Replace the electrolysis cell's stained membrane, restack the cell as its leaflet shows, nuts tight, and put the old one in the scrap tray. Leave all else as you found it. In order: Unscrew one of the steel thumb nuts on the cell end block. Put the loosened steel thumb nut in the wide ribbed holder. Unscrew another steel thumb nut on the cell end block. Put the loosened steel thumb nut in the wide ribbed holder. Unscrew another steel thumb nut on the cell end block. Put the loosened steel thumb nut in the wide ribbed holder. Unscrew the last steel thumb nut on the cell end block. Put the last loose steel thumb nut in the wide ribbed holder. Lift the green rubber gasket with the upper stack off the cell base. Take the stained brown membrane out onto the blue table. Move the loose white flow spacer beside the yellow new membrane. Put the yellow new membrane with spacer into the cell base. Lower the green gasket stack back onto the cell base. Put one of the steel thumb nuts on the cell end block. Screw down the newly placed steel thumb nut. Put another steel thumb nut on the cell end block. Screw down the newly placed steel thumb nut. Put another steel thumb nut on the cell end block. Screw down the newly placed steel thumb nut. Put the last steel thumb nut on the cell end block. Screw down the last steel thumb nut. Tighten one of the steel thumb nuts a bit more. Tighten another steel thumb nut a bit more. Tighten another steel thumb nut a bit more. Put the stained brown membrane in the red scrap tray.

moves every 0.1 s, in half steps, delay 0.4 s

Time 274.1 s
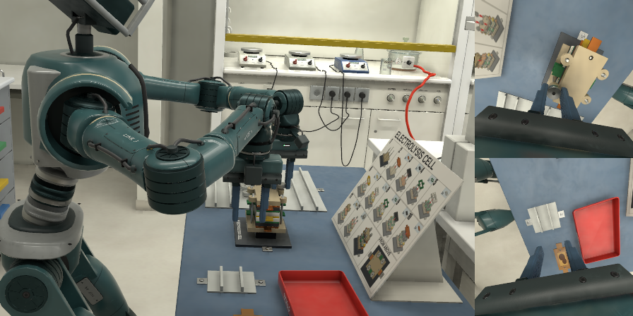C517 R516620526500600500600500502042e485577458 L538631608501600500400501494025e490586666

L503500499498616499500
L503500499498616499500
L503500499498616499500
L503500499498616499500
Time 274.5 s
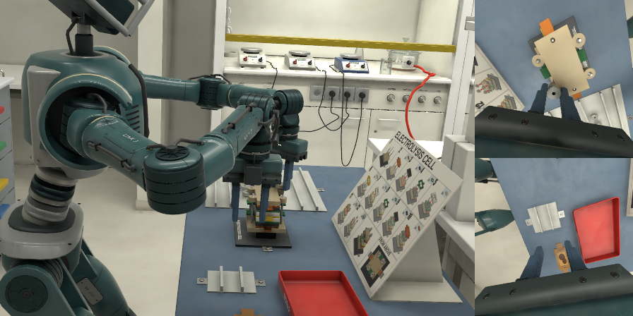C517 R516620526500600500600500502042e485577458 L538631608500600500428500569025e491584666

L503500499498616499500
L503500499497616501500
L503500499497616501500
L503500499497616501500
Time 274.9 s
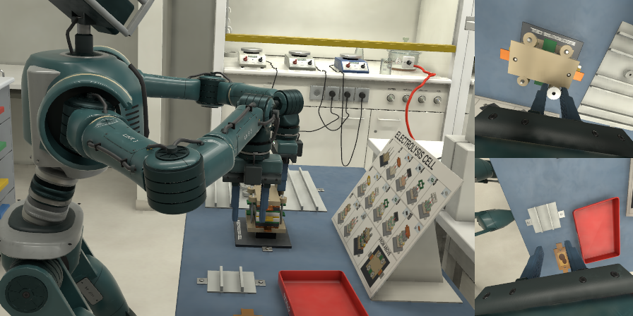C517 R516620526500600500600500502042e485577458 L538631608500600500503500600025e491583666

L503500499497616501500
L503500499497616501500
L501500498497618501500
L501500498500618500500
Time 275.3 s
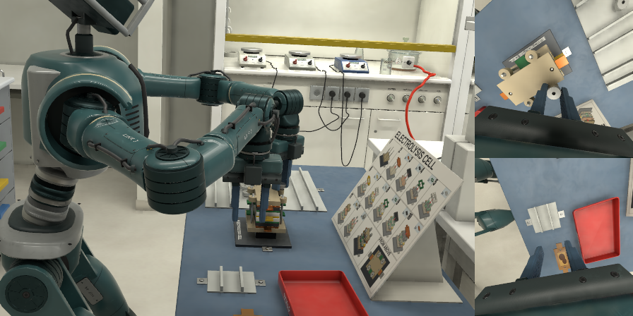C517 R516620526500600500600500502042e485577458 L538631608500600501576499565025e491581667

L501500498500616500500
L501500498500616500500
L501500498500616500500
L501500498499616502500
